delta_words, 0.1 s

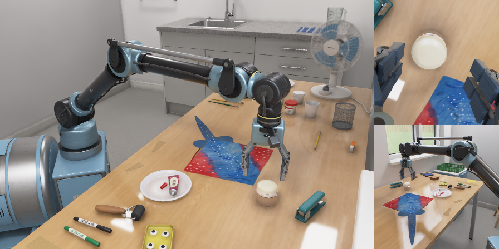R 208 543 799, 0 100 0, -96 -1 27, 92. Camera 651, -1 43 90, 100 3 0

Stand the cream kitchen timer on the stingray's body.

R right 8 down 1 near 1 tipaway 0
